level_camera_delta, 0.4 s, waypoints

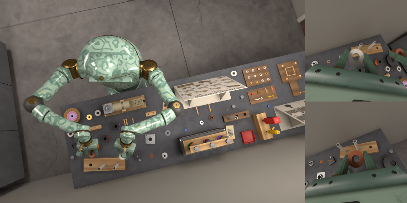R -357 1131 -184, 5 74 -67, -100 1 -7, 43. L -168 1090 -188, -23 70 -68, -94 0 33, 44. Base. Camera 1405, 1 99 12, 100 -1 0

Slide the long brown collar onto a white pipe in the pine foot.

R502500499501500500490 L503500500500501500490 B501493488
